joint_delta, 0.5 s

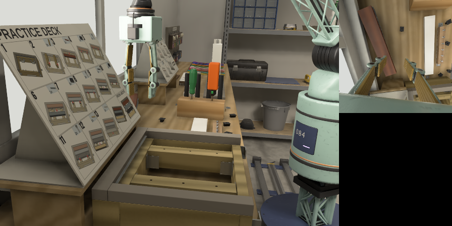R joints 3 37 92 1 51 -49, 849 -43 153, 0 2 -100, -71 71 1, 69. Torso joints 17. Base. Camera 1155 1000 388, -35 -89 -28, -93 36 3

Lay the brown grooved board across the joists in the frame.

R573513471488518199500 B500500500
